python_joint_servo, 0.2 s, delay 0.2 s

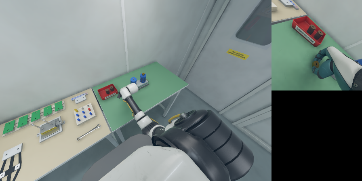R joints 13 3 90 5 -66 -4, 521 -240 19, 0 0 -100, 100 7 0, 18, tips 16 33 123, 23 65 124, 7 66 124, -10 40 64, -21 39 57. Torso joints 453. Base. Head -34 50. Camera 55 -47 701, 53 -36 -77, -56 -83 0
arm.servo_j([0.231, 0.046, 1.563, 0.090, -1.151, -0.077])
arm.gripper.move(0.018)
arm.move_thumb(0.016, 0.033, 0.123)
arm.move_index(0.023, 0.065, 0.124)
arm.move_middle(0.007, 0.066, 0.124)
arm.move_ring(-0.010, 0.040, 0.064)
arm.move_little(-0.021, 0.039, 0.057)
torso.move(0.453)
base.move(0.000, 0.000, 0.000)
head.move(-0.597, 0.874)

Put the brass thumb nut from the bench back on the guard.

arm.servo_j([0.336, 0.219, 1.676, 0.458, -1.406, -0.353])
arm.gripper.move(0.001)
arm.move_thumb(0.019, 0.066, 0.107)
arm.move_index(0.021, 0.046, 0.118)
arm.move_middle(0.005, 0.046, 0.116)
arm.move_ring(-0.010, 0.040, 0.059)
arm.move_little(-0.021, 0.039, 0.054)
